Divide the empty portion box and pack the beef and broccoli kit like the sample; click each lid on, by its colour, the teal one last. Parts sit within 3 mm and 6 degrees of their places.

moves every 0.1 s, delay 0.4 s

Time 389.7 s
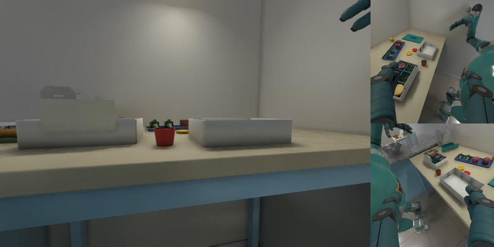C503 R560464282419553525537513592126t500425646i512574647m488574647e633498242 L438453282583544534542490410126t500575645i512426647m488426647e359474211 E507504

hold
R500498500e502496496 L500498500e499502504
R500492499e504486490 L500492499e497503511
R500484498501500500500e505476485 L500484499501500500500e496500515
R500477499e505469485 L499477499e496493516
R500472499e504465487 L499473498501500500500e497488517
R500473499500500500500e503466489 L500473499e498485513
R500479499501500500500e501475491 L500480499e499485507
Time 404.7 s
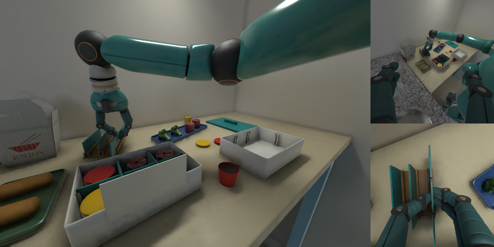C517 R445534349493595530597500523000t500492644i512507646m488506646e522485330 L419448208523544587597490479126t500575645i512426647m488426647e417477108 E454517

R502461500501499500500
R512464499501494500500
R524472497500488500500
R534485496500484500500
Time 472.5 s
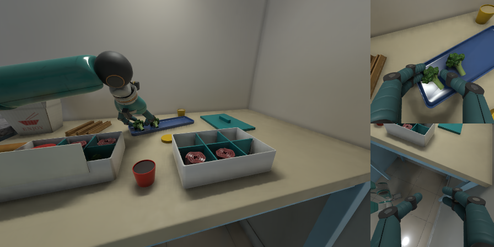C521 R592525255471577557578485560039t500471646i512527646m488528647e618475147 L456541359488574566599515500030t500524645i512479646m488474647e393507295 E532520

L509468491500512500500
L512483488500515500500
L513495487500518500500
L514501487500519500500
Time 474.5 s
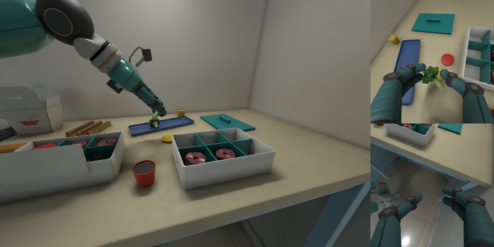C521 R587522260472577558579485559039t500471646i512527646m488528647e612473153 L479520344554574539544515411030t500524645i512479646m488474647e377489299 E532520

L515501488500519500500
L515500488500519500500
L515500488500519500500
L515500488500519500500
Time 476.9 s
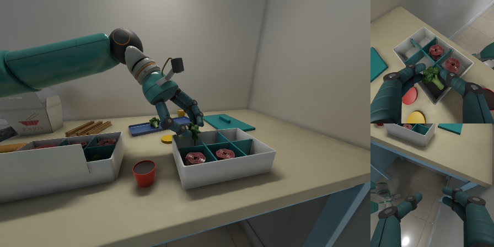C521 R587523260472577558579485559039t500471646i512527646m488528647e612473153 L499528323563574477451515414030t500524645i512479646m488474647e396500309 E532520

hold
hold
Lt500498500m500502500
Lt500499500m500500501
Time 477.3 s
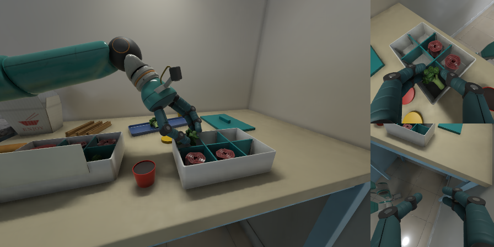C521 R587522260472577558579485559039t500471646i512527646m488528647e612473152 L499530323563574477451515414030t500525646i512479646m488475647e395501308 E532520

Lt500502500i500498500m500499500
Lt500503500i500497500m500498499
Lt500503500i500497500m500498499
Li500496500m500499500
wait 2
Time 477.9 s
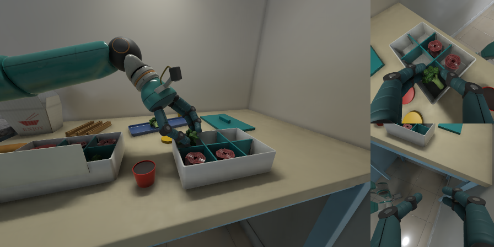C521 R587523260472577558579485559039t500471646i512527646m488528647e612473152 L499530323563574477451515414033t500526646i512479646m488474647e395501308 E532520

hold
hold
L500498500
L500497500
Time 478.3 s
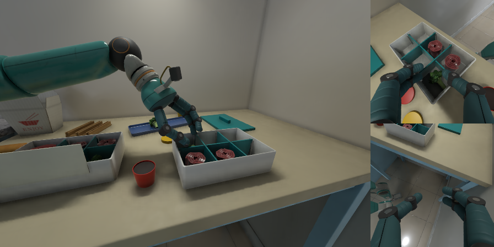C521 R587523260472577558579485559039t500471646i512527646m488528647e612473152 L499530323563574477451515414038t500528646i512474646m488473647e395501308 E532520

L500496500
L500496500t500503500i500495501m500497500
L501497502t500512500i500487501m500488500
L502499503500500499500t500518500i500481500m500482500
L502500503t500515499
L501500504501500499500
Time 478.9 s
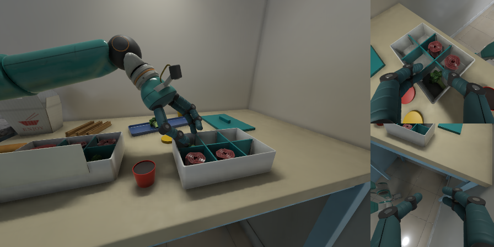C521 R587523260472577558579485559039t500471646i512527646m488528647e612473152 L499529323563574477451515414038t500529646i512474646m488473647e395500308 E532520

L502500505501500499500
L503500506501500498500t500501500
L503500506501500498500
L503501507501500498500
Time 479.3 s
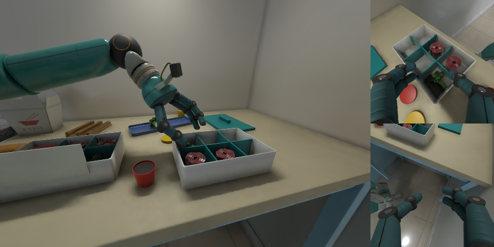C521 R587523260472577558579485559039t500471646i512527646m488528647e612473152 L499528325563574477451516414072t500545646i512456647m488456647e396501309 E532520

L503501507501500498500
L503501506
L502501505500500498500
L502501504
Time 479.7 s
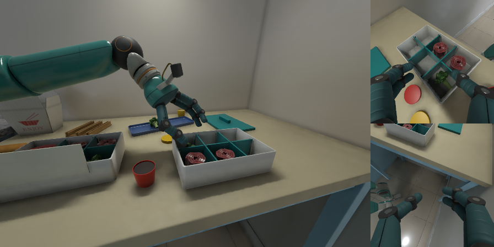C521 R587523260472577558579485559039t500471646i512527646m488528647e612473153 L501528327565573478451518415075t500547645i512455647m488455647e397502309 E532520

L501501504
L501501503501500499500
L501501501
hold
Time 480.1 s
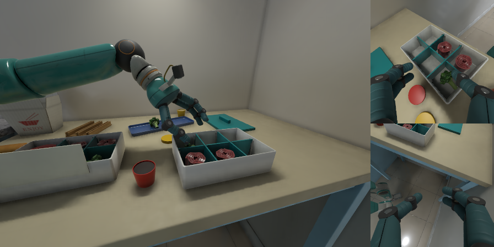C521 R587523260472577558579485559039t500471646i512527646m488528647e612473153 L502529330567571478452520415075t500547645i512455647m488455647e398503309 E532520

hold
hold
L500503500
L500506500
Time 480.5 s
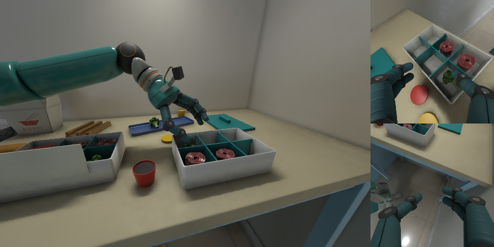C521 R587522260472577558579485559039t500471646i512527646m488528647e612473152 L502529331568570479452521415075t500547645i512455647m488455647e398503309 E532520

L500505500
L500502500
L500501500
L500502500
hold
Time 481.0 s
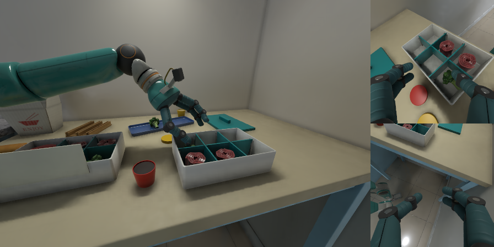C521 R587523260472577558579485559039t500471646i512527646m488528647e612473153 L502531331568570479452521415075t500547645i512455647m488455647e398504308 E532520

L500501500
L501501501
L502502503
L502502505
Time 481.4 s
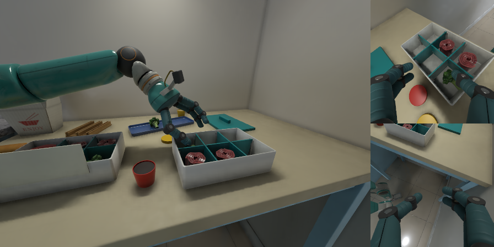C521 R587523260472577558579485559039t500471646i512527646m488528647e612473153 L502531331568570479452521415075t500547645i512455647m488455647e398504308 E532520

L502501505
hold
L501501501
hold
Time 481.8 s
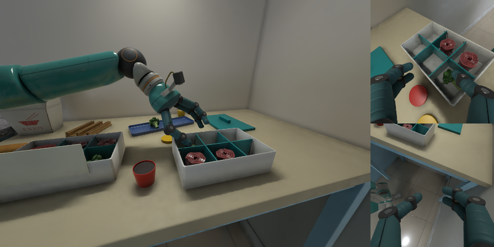C521 R587522260472577558579484559039t500471646i512527646m488528647e612473153 L503532331568570479452521415075t500547645i512455647m488455647e399505309 E532520

hold
hold
L500501501
L501501502
Lt500499500
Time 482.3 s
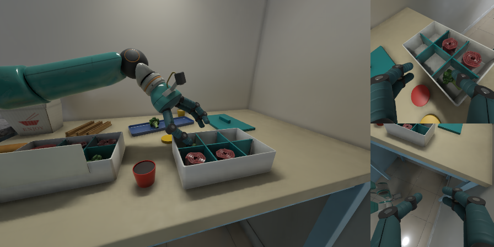C521 R587523260472577558579485559039t500471646i512527646m488528647e612473153 L503532332568570479452521415075t500547645i512455647m488455647e400505309 E532520

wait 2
L500492500
L499483501i500504500m500504500
L497474503500496500500t500501500i500512500m500512500
L493473506499492500500i500512500
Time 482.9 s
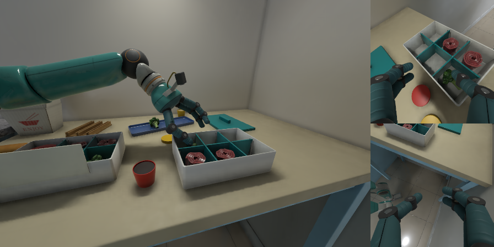C521 R587523260472576558579485559039t500471646i512527646m488528647e612473153 L503532333568570479452521415075t500547645i512455647m488455647e400505309 E532520

L490482509499487500500t500496500i500501500m500500499
L487494513499483500500t500486499i500504499m500504499
L486500514499481500500t500493500i500504500m500504500
L486500514499481500500t500495500
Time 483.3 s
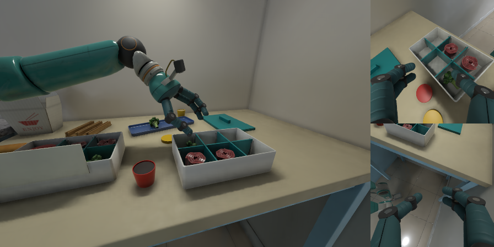C521 R587522260472576558579484559039t500471646i512527646m488528647e612473152 L502522334569570482457520412067t500547645i512463647m488463647e398500310 E532520

L486500514499481500500t500495500
L486500515499481500500t500495500
L487501514499481501500i500503500m500504500
L487501514499481501500t500490498i500509498m500509498
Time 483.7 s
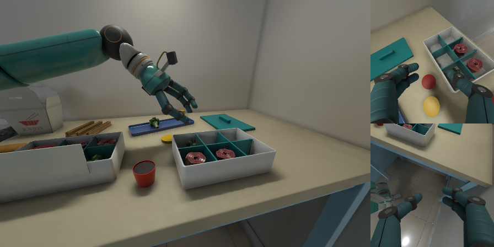C521 R587522260472576558579485559039t500471646i512527646m488528647e612473152 L496521340571570500481519404054t500538645i512467646m488467647e390497307 E532520

L487500514499481500500t500499500i500499500m500499500
L487500514499481500500
L486500515499481500500i500495501m500495501
L486501515499481500500
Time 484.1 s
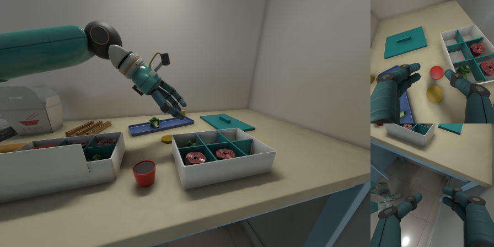C521 R587522260472576558579485559039t500471646i512527646m488528647e612473153 L490521347567571519509518402043t500532645i512471646m488471646e385493304 E532520

L487501514499481500500
L488500514499482500500
L487500515499481501500
L487500515499481501500
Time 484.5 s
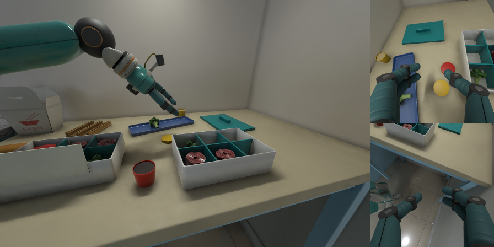C521 R587522260472576558579485559039t500471646i512527646m488528647e612473153 L484521354560572536536517408047t500532645i512468647m488468647e382492302 E532520

L487501515499481500500
L488501515499481500500
L488500515499481500500
L488500515499481501500
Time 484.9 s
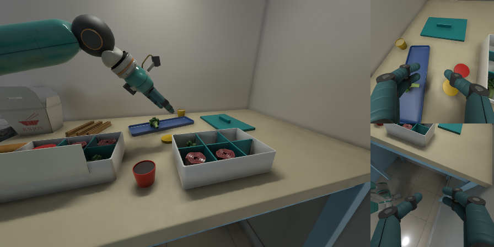C521 R587522260472577558579485559039t500471646i512527646m488528647e612473153 L478521360547573550560516421047t500533645i512468647m488468647e383494303 E532520

L487501515499481501500
L487501515499481500500e511502508
L488503514500482500500e511502507
L490507513500484501500
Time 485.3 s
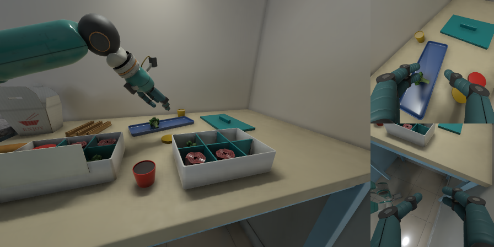C521 R587522260472577558579484559039t500471646i512527646m488528647e612473153 L473521367531573560579515441047t500533645i512468647m488468647e387496305 E532520

L493511510499489500500
L495515506499493500500
L498511502
hold
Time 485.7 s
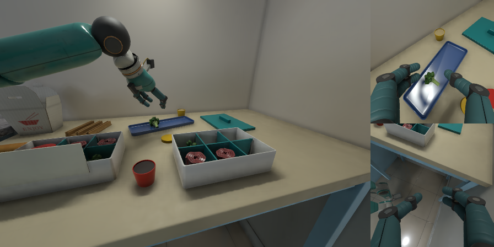C521 R592525255471576558578484560039t500471646i512527646m488528647e618475147 L470525366513574566592515465047t500533645i512468647m488468647e396500300 E532520

L500500500
hold
L500501500500499500500
L500507499500497500500
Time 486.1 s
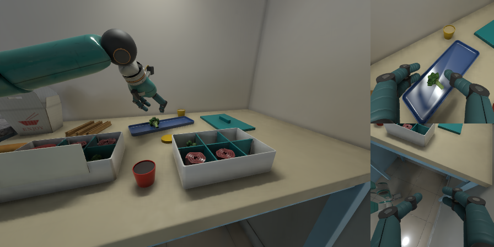C521 R587522260472576558579484559039t500471646i512527646m488528647e612473152 L466527375510574566594515469047t500533645i512468647m488468647e393500307 E532520

L500513499500495500500
L500519499500494500500
L500522499500495500500
L500520499500497500500
L500515500
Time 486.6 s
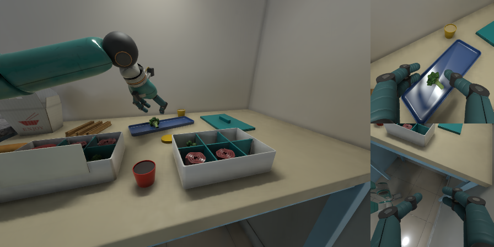C521 R587522260472577558579485559039t500471646i512527646m488528647e612473153 L466530374507574567595515473047t500533645i512468647m488468647e394502307 E532520

L500509500
hold
hold
Lt500496500i500504500m500504500
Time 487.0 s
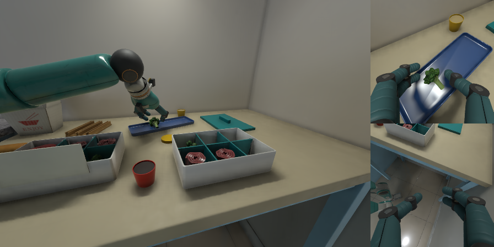C521 R587522260472577558579485559039t500471646i512527646m488528647e612473153 L465538374504574567596515478047t500533645i512468647m488468647e396507306 E532520

Lt500489500i500512500m500512500
Lt500498500i500502500m500503500
Lt500499500i500502500m500502500
Lt500499500i500501500m500501500
Lt500495499i500504499m500504499
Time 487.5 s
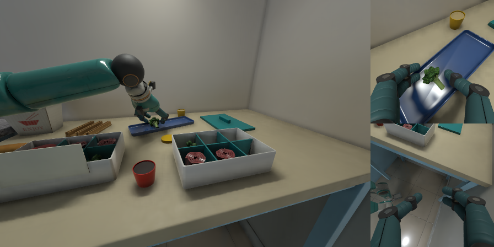C521 R587522260472577558579485559039t500471646i512527646m488528647e612473153 L465539374504574567596515478043t500531645i512470647m488470647e396507306 E532520

Lm500504499
Lt500501500i500501500m500501500
Lt500498500i500501500m500503499
hold
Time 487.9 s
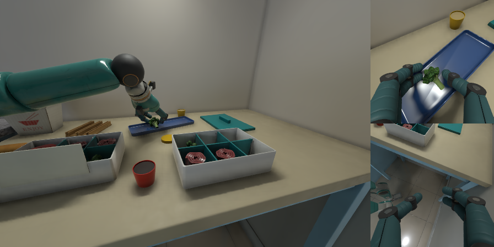C521 R587522260472577558579485559039t500471646i512527646m488528647e612473153 L465539374504574567596515478035t500527645i512475647m488474647e396507306 E532520

hold
Li500501500
hold
Li500501500m500504500
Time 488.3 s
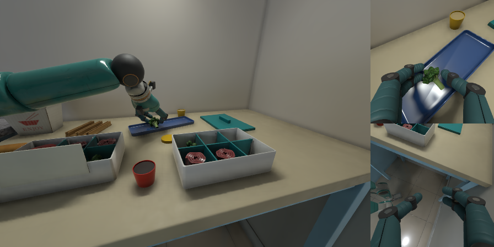C521 R587522260472577558579485559039t500471646i512527646m488528647e612473153 L465539374504574567596515478032t500526645i512477646m488475647e396507306 E532520

hold
L500499500
L500491500e498493503
L500481500t500497499i500501500m500504499
L500469499
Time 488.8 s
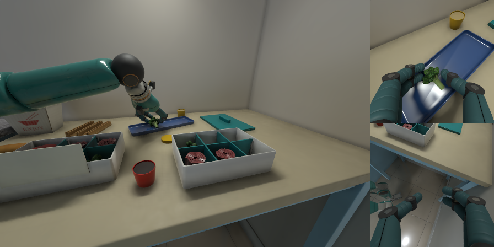C521 R587522260472577558579485559039t500471646i512527646m488528647e612473153 L465539374504574567596515478031t500525645i512478646m488475647e396507306 E532520

L501462498500502500500
L505462494500507500500
L510470489500512501500e494482504
L514482486500516501500
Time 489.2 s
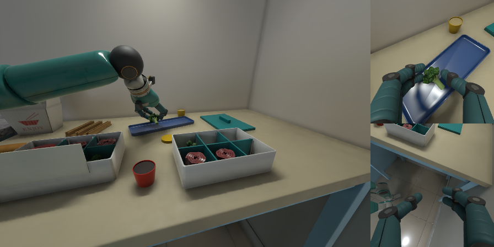C521 R587522260472577558579485559039t500471646i512527646m488528647e612473153 L465531374504574567596515478031t500525645i512479646m488475647e396503308 E532520

L516494485500518500500
L516501484500519500500
L516501483500520500500
L516501484500520500500
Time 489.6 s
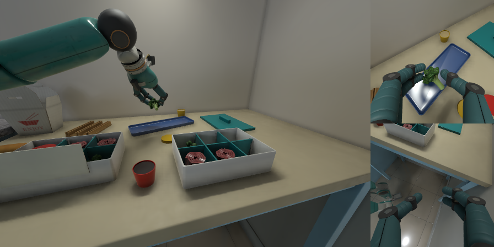C521 R587522260472576558579484559039t500471646i512527646m488528647e612473152 L470518370514574566591516463030t500525645i512479646m488475647e394496309 E532520

L517501484500519500500
L517501484500519500500
L517501484500519500500
L516501484500519500500
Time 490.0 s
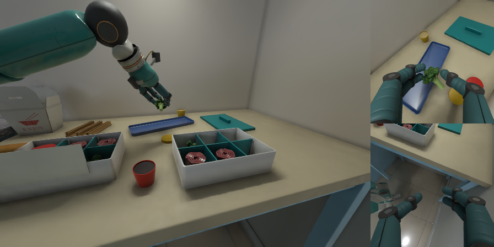C521 R587522260472576558579485559039t500471646i512527646m488528647e612473152 L477518363532574559577516438030t500525645i512479646m488475647e390496307 E532520

L516501485500519500500
L516501485499519500500
L517500485499519500500
L517500485500519500500
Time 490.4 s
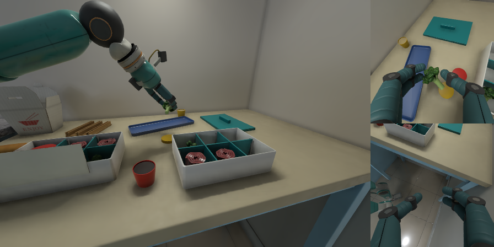C521 R587522260472577558579485559039t500471646i512527646m488528647e612473152 L485519356547574548557516419030t500525645i512479646m488475647e389496306 E532520

L517501484500519500500
L517501485500519499500
L517501485500520500500
L518501484500520500500
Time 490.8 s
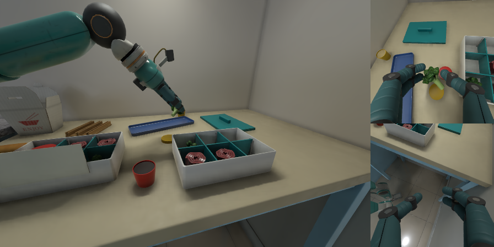C521 R587522260472577558579485559039t500471646i512527646m488528647e612473152 L492519349558575532532515406030t500525645i512479646m488475647e390495307 E532520

L518500485500519500500
L517501485500519500500
L517501485500519500500
L518501485500519500500
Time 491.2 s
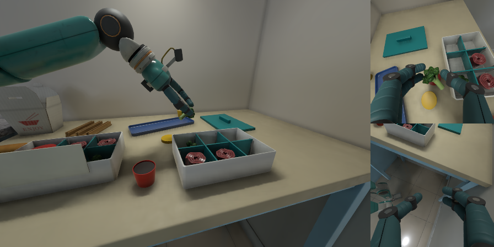C521 R587522260472577558579485559039t500471646i512527646m488528647e612473153 L500519342565574514504515401030t500525645i512479646m488475647e394497310 E532520

L517501485500519500500
L517502486500518500500
L516504487500516500500
L512508490501512500500
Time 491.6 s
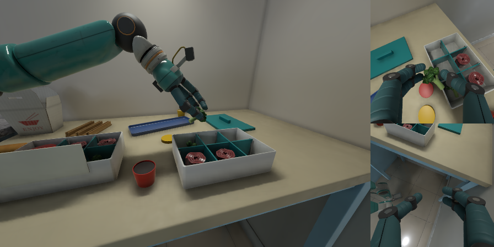C521 R587522260472577558579484559039t500471646i512527646m488528647e612473153 L508520335567574495476515404030t500525645i512479646m488475647e402499313 E532520

L507510494501508500500
L503507498500504500500
L501503499
hold
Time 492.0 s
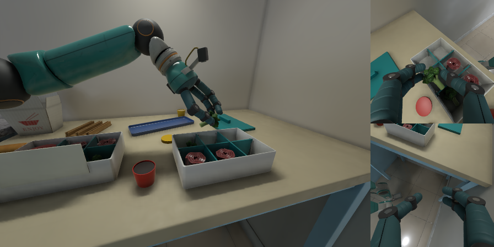C521 R587522260472577558579485559039t500471646i512527646m488528647e612473153 L514522329564574480454515412030t500525645i512479646m488475647e411501315 E532520

L500500500
L500501500
L501506501
L501512502
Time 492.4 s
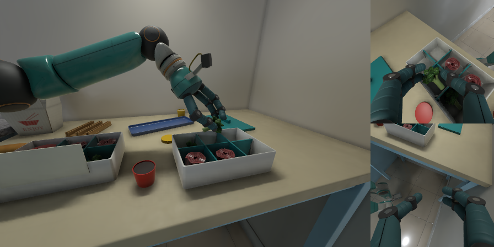C521 R587522260472577558579485559039t500471646i512527646m488528647e612473153 L515524328563574477451515414030t500525645i512479646m488475647e412502315 E532520

L501515502
L500514501
L500508500
hold
hold
